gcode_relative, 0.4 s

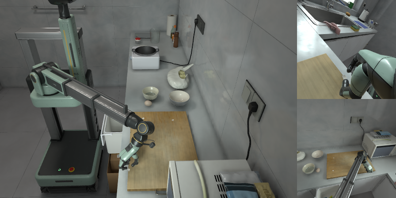R 651 566 37, 11 3 -99, 44 -90 2, 11, tips 17 28 107, 17 66 108, 6 43 74, -10 41 66. Camera 1381 634 1003, -81 3 -59, 3 100 1

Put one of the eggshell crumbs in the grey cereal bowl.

G91 G1 X1.2 Y-1.5 Z-10.2 A0.2 B-0.9 C-9.7 S11.3
